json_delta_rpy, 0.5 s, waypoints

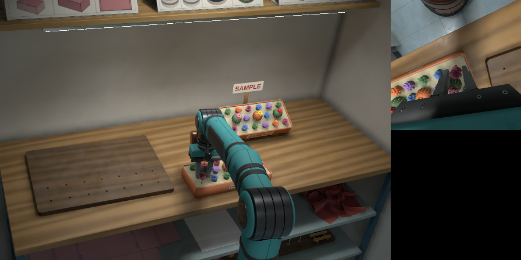R 612 -10 87, 0 0 -100, -1 100 0, 30. Base. Camera -756 440 1190, 81 -24 -54, -22 -97 10

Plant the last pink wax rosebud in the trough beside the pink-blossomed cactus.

{"arm": {"position": {"x": 0.8, "y": 0.8, "z": -12.5}, "grip": 0.25}, "base": {"forward": -0.1, "left": 0.0, "turn_left": 0.0}}
